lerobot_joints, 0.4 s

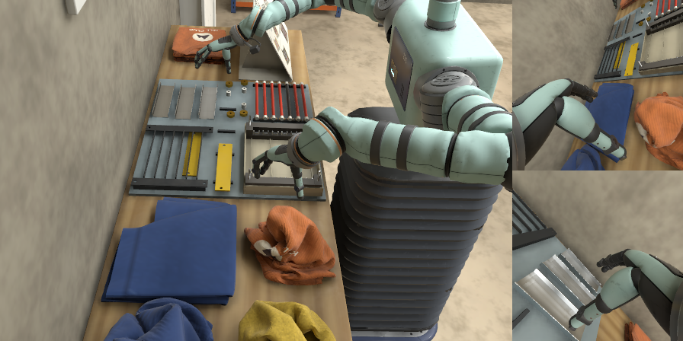R joints 46 74 -48 108 53 -57 71, 561 -319 143, 22 -2 -98, 97 6 22, 81, tips 13 -10 103, 20 89 104, 5 90 105. L joints 79 113 -76 127 126 -49 -1, 392 332 261, -1 0 -100, -77 64 0, 81, tips 13 10 103, 18 -89 104, 3 -90 105. Torso joints 265. Base. Camera 477 1063 927, -4 -75 -66, -100 1 5
{"right_j1.pos": 46.1, "right_j2.pos": 74.1, "right_j3.pos": -48.2, "right_j4.pos": 107.6, "right_j5.pos": 53.3, "right_j6.pos": -57.3, "right_j7.pos": 70.7, "right_grip.pos": 100, "right_thumb_x.pos": 12.7, "right_thumb_y.pos": -10.4, "right_thumb_z.pos": 103.3, "right_index_x.pos": 20.0, "right_index_y.pos": 88.9, "right_index_z.pos": 104.3, "right_middle_x.pos": 5.3, "right_middle_y.pos": 89.6, "right_middle_z.pos": 105.3, "left_j1.pos": 79.5, "left_j2.pos": 113.4, "left_j3.pos": -76.4, "left_j4.pos": 126.7, "left_j5.pos": 126.1, "left_j6.pos": -48.8, "left_j7.pos": -1.3, "left_grip.pos": 100, "left_thumb_x.pos": 12.7, "left_thumb_y.pos": 10.4, "left_thumb_z.pos": 103.3, "left_index_x.pos": 17.8, "left_index_y.pos": -89.1, "left_index_z.pos": 104.3, "left_middle_x.pos": 3.4, "left_middle_y.pos": -89.5, "left_middle_z.pos": 105.2, "t1.pos": 264.9, "forward.pos": 0.0, "left.pos": 0.0, "turn_left.pos": 0.0}

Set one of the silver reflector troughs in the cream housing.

{"right_j1.pos": 45.3, "right_j2.pos": 74.6, "right_j3.pos": -48.1, "right_j4.pos": 107.8, "right_j5.pos": 55.9, "right_j6.pos": -59.9, "right_j7.pos": 73.8, "right_grip.pos": 100, "right_thumb_x.pos": 12.6, "right_thumb_y.pos": -10.3, "right_thumb_z.pos": 103.3, "right_index_x.pos": 20.0, "right_index_y.pos": 88.9, "right_index_z.pos": 104.3, "right_middle_x.pos": 5.4, "right_middle_y.pos": 89.6, "right_middle_z.pos": 105.3, "left_j1.pos": 79.5, "left_j2.pos": 113.4, "left_j3.pos": -76.4, "left_j4.pos": 126.7, "left_j5.pos": 126.1, "left_j6.pos": -48.8, "left_j7.pos": -1.3, "left_grip.pos": 100, "left_thumb_x.pos": 12.7, "left_thumb_y.pos": 10.4, "left_thumb_z.pos": 103.3, "left_index_x.pos": 17.8, "left_index_y.pos": -89.1, "left_index_z.pos": 104.3, "left_middle_x.pos": 3.4, "left_middle_y.pos": -89.5, "left_middle_z.pos": 105.2, "t1.pos": 264.7, "forward.pos": -0.1, "left.pos": -0.1, "turn_left.pos": 0.0}
